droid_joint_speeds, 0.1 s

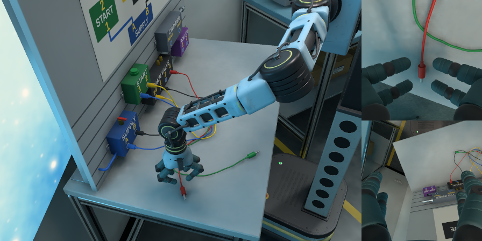R joints 164 18 -105 75 157 -116 -26, 279 -59 610, 0 0 -100, 0 100 0, 112, tips 19 -66 131, 19 66 131, -19 66 131, -19 -66 131. L joints 82 101 -114 85 92 -60 28, 272 629 35, -4 4 -100, -71 -70 0, 26, tips 19 21 109, 19 -21 109, -19 -21 109, -19 21 109. Torso joints 792. Base. Camera -96 1108 835, 43 -59 -68, -85 -53 -7

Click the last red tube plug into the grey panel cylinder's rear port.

[0.00, 0.00, 0.00, 0.00, 0.00, 0.00, 0.00, 0.00, 0.000, 0.000, 0.000, 0.000, 0.000, 0.000, 0.000, 0.000, 0.000, 0.000, 0.000, 0.000, -0.15, -0.25, -0.23, -0.19, 0.09, 0.37, -0.04, 0.77, 0.000, 0.000, 0.000, 0.000, 0.000, 0.000, 0.000, 0.000, 0.000, 0.000, 0.000, 0.000, 0.000, 0.000, 0.000, 0.00]
